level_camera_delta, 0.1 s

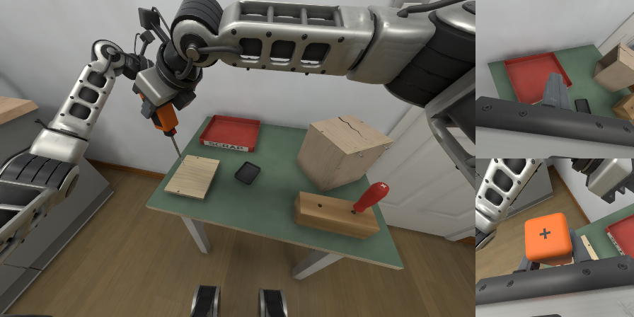R -183 175 332, -65 68 35, 47 0 88, 42. L -151 207 527, 72 49 49, 63 -16 -76, 0. Base. Head 3 46. Camera 475, 0 72 70, 100 0 0

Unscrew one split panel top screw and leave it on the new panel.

R483539472500475503490 L500500500 B500500500
